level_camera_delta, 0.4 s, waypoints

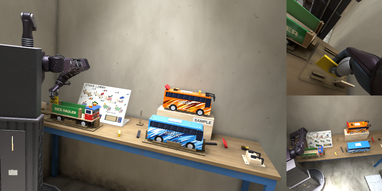R -683 454 1676, -1 100 1, -50 0 -87, 2, tips 13 31 104, 20 45 105, 5 46 105, -9 35 48, -18 35 44. Base. Camera 1358, 2 20 98, 99 -11 0

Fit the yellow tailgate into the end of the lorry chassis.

R503433474502551503498t501508498i500495498m500498499r500500500l500500500
